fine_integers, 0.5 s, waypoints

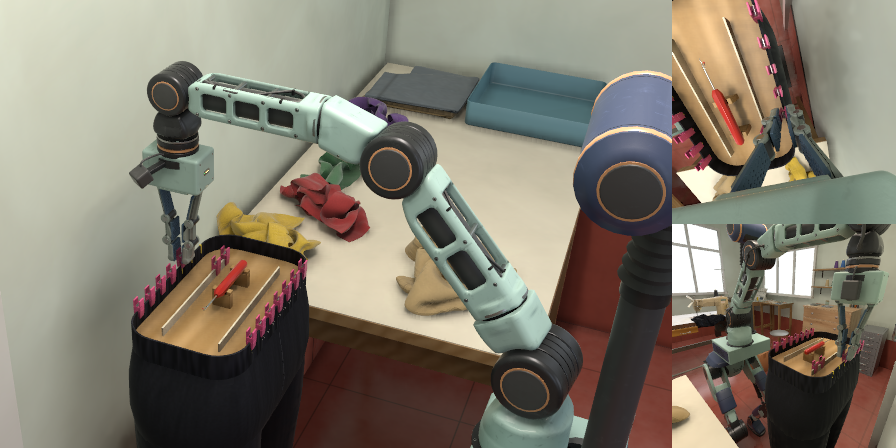R 624 -28 1031, 0 0 -100, 100 3 0, 11. Base. Camera -48 1117 1868, 29 -81 -51, -93 -37 6
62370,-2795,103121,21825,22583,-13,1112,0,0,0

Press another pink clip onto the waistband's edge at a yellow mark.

62379,-2770,101491,21802,22595,33,33,-18,3,0
